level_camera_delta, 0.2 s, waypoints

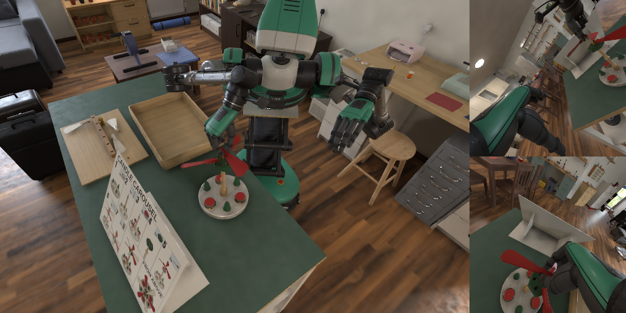R -20 556 523, 12 99 -11, -83 4 -56, 0, tips 17 36 123, 18 56 125, 7 45 63, -10 43 56, -22 42 51. L 331 525 536, -8 90 -42, 70 35 62, 96, tips 15 12 123, 21 -106 124, 4 -106 125, -13 -107 122, -28 -104 102. Base. Camera 834, 2 74 67, 100 -2 0

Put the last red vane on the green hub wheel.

R514513489503500496500t503514495i501486494m500499500r500499499l500500500 L500499500i500500500m500500500 B500500500
